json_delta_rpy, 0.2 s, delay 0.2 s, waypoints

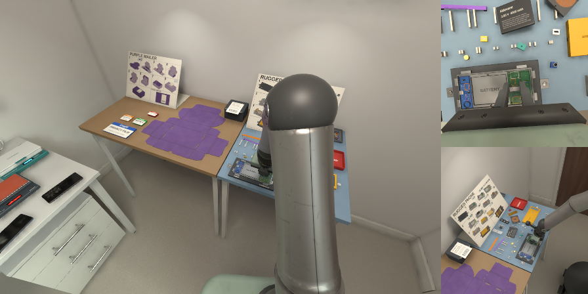R 532 -1 30, 28 -10 -96, -35 -94 0, 22. Base. Camera 14 156 690, 71 5 -70, 7 -100 0

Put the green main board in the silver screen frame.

{"arm": {"position": {"x": -1.0, "y": -0.1, "z": -1.0}, "rotation": {"roll": 0.1, "pitch": 0.1, "yaw": -0.2}, "grip": 0.27}, "base": {"forward": -0.2, "left": 0.0, "turn_left": 0.0}}
